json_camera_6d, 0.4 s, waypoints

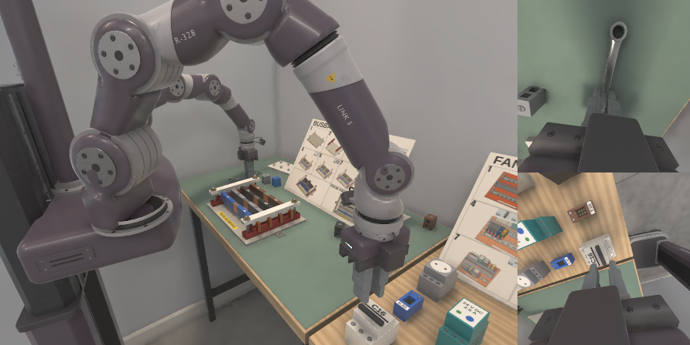R 187 198 475, 6 92 39, -93 19 -31, 21. L -42 5 1283, 6 92 38, -51 -30 80, 13. Base. Camera 1361, -6 -92 -38
{"right": {"position": [0.187, 0.198, 0.475], "rotation": [0.364, 0.339, -0.868, -0.929, 0.194, -0.314], "gripper": 0.021}, "left": {"position": [-0.042, 0.005, 1.283], "rotation": [-0.856, 0.240, -0.458, -0.514, -0.299, 0.804], "gripper": 0.013}, "base": [0.000, 0.000, 0.000]}

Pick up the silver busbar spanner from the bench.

{"right": {"position": [0.187, 0.199, 0.475], "rotation": [0.364, 0.340, -0.867, -0.929, 0.194, -0.314], "gripper": 0.021}, "left": {"position": [-0.051, -0.021, 1.241], "rotation": [-0.950, 0.166, -0.263, -0.306, -0.346, 0.887], "gripper": 0.000}, "base": [0.000, 0.000, 0.000]}
